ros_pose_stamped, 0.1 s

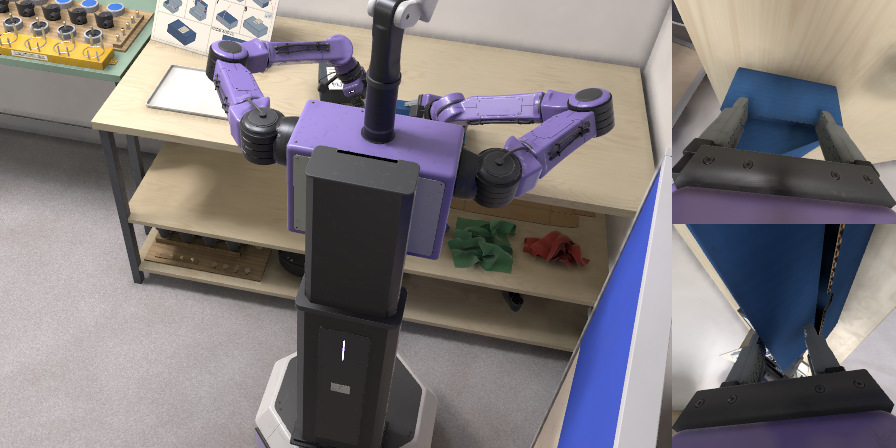R 505 -21 870, 58 54 -61, -70 -5 -71, 51. L 557 91 825, 3 -50 -87, 100 6 0, 88. Base. Camera -1131 -154 2081, 69 13 -71, 23 -97 4
right_pose: {position: {x: 0.5052, y: -0.0205, z: 0.8701}, orientation: {x: -0.720, y: 0.536, z: -0.079, w: 0.433}}
right_gripper: {position: 0.0510}
left_pose: {position: {x: 0.5565, y: 0.0913, z: 0.8252}, orientation: {x: 0.661, y: 0.705, z: -0.177, w: 0.186}}
left_gripper: {position: 0.0878}
base: {forward: 0.0000, left: 0.0000, turn_left: 0.000}

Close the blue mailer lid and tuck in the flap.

right_pose: {position: {x: 0.5042, y: -0.0214, z: 0.8587}, orientation: {x: -0.725, y: 0.555, z: -0.048, w: 0.404}}
right_gripper: {position: 0.0500}
left_pose: {position: {x: 0.5566, y: 0.0914, z: 0.8094}, orientation: {x: 0.665, y: 0.706, z: -0.167, w: 0.177}}
left_gripper: {position: 0.0880}
